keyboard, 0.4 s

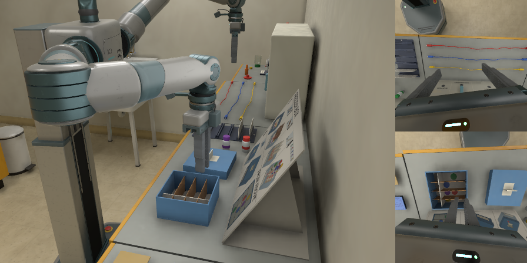R 10 431 755, 0 100 -1, 42 1 91, 18. L 172 297 1561, 0 100 0, 8 0 100, 128. Base. Camera 539, 0 40 92, 100 1 0

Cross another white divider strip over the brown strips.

R> d38 w101 e20
